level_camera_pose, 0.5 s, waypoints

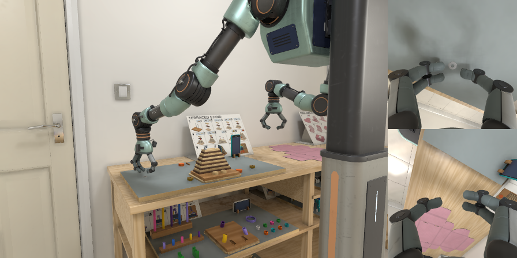R 436 135 1245, 0 100 0, -84 0 54, 35, tips 0 -26 130, 12 26 131, -12 25 131. L -221 289 977, 0 100 0, 85 0 -53, 26, tips 0 22 129, 12 -21 130, -12 -21 130. Base. Camera 326, 0 10 99, 100 2 0
R609534561500600500416500554035t500500500i500500500m500500500 L445572494500600500585500447026t500500500i500500500m500500500 B500500500

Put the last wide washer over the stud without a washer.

Ri500499500 L445578494500600500585500447026
